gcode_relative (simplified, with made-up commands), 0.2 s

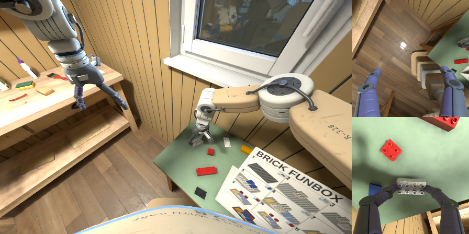R 438 -123 41, 0 0 -100, -41 91 0, 57, tips 0 -36 146, 0 38 146. L 400 254 343, 0 0 -100, 0 -100 0, 126, tips 0 75 146, 0 -74 147. Base. Head 0 48. Camera 98 1 624, 67 0 -75, 0 -100 0

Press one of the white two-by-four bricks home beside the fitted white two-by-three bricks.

T1 G91 G1 X-1.2 Y-5.4 Z23.2 A-0.5 B0.4 C1.0 S42.4
